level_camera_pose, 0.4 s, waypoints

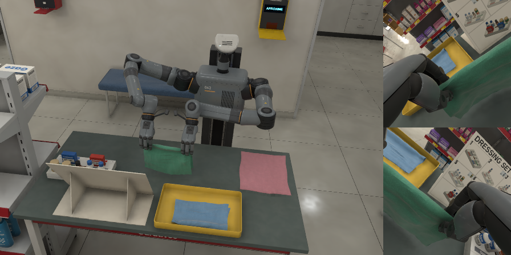R -165 1033 1382, 0 100 0, -11 0 -99, 0, tips 17 35 123, 24 49 124, 6 49 125, -13 48 120. L 16 1035 1362, -1 100 2, 12 -2 99, 0, tips 17 -45 120, 25 -58 124, 6 -56 124, -13 -52 121. Base. Camera 1200, 2 55 84, 100 -4 0
R459758596500600500489500401000t500500500i500500500m500500500r500500500 L504759590499600502512498599000t500500500i500500500m500500500r500500500 B500500500

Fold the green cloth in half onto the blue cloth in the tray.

R468758592500600500489500401000t504532485i499482491m500490495r500500501 L513759586499600502512498599000t503478489i499517493m500507496r500499500
